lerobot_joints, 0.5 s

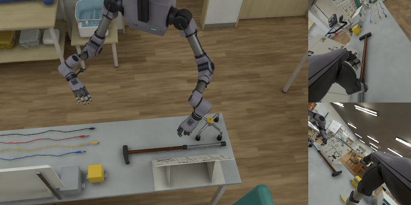R joints 18 20 104 73 -68 -44, 579 -191 256, 33 47 -82, 47 67 57, 96, tips 15 -12 123, 26 105 124, 5 106 125, -16 106 122, -40 102 103. L joints 9 37 94 57 -71 -33, 507 420 120, 0 0 -100, -83 56 0, 50, tips 15 -14 124, 23 -79 125, 5 -79 125, -11 -40 66, -27 -37 59. Torso joints 477. Base. Camera 1405 524 1669, -55 -19 -82, -34 94 1
{"right_j1.pos": 18.4, "right_j2.pos": 19.8, "right_j3.pos": 103.8, "right_j4.pos": 73.3, "right_j5.pos": -68.4, "right_j6.pos": -44.3, "right_grip.pos": 100, "right_thumb_x.pos": 15.1, "right_thumb_y.pos": -12.1, "right_thumb_z.pos": 123.0, "right_index_x.pos": 25.9, "right_index_y.pos": 105.5, "right_index_z.pos": 124.4, "right_middle_x.pos": 5.0, "right_middle_y.pos": 106.4, "right_middle_z.pos": 125.3, "right_ring_x.pos": -16.1, "right_ring_y.pos": 106.3, "right_ring_z.pos": 121.7, "right_little_x.pos": -39.7, "right_little_y.pos": 102.1, "right_little_z.pos": 103.1, "left_j1.pos": 9.3, "left_j2.pos": 36.5, "left_j3.pos": 94.1, "left_j4.pos": 56.6, "left_j5.pos": -70.9, "left_j6.pos": -32.7, "left_grip.pos": 52, "left_thumb_x.pos": 14.8, "left_thumb_y.pos": -14.0, "left_thumb_z.pos": 124.3, "left_index_x.pos": 23.4, "left_index_y.pos": -79.0, "left_index_z.pos": 125.4, "left_middle_x.pos": 5.0, "left_middle_y.pos": -79.4, "left_middle_z.pos": 125.3, "left_ring_x.pos": -11.3, "left_ring_y.pos": -39.8, "left_ring_z.pos": 65.7, "left_little_x.pos": -27.0, "left_little_y.pos": -37.3, "left_little_z.pos": 59.1, "t1.pos": 476.7, "forward.pos": 0.0, "left.pos": 0.0, "turn_left.pos": 0.0}

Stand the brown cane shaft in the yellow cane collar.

{"right_j1.pos": 18.4, "right_j2.pos": 19.8, "right_j3.pos": 103.7, "right_j4.pos": 73.3, "right_j5.pos": -68.4, "right_j6.pos": -44.3, "right_grip.pos": 100, "right_thumb_x.pos": 15.0, "right_thumb_y.pos": -12.0, "right_thumb_z.pos": 123.1, "right_index_x.pos": 25.9, "right_index_y.pos": 105.4, "right_index_z.pos": 124.4, "right_middle_x.pos": 5.0, "right_middle_y.pos": 106.3, "right_middle_z.pos": 125.3, "right_ring_x.pos": -16.1, "right_ring_y.pos": 106.2, "right_ring_z.pos": 121.8, "right_little_x.pos": -39.7, "right_little_y.pos": 102.0, "right_little_z.pos": 103.2, "left_j1.pos": 14.3, "left_j2.pos": 19.8, "left_j3.pos": 91.2, "left_j4.pos": 27.5, "left_j5.pos": -69.3, "left_j6.pos": -12.6, "left_grip.pos": 53, "left_thumb_x.pos": 14.6, "left_thumb_y.pos": -13.8, "left_thumb_z.pos": 124.3, "left_index_x.pos": 23.5, "left_index_y.pos": -78.3, "left_index_z.pos": 125.4, "left_middle_x.pos": 5.0, "left_middle_y.pos": -79.5, "left_middle_z.pos": 125.3, "left_ring_x.pos": -11.4, "left_ring_y.pos": -39.8, "left_ring_z.pos": 65.8, "left_little_x.pos": -27.4, "left_little_y.pos": -37.1, "left_little_z.pos": 58.5, "t1.pos": 476.7, "forward.pos": 0.0, "left.pos": 0.1, "turn_left.pos": 0.0}
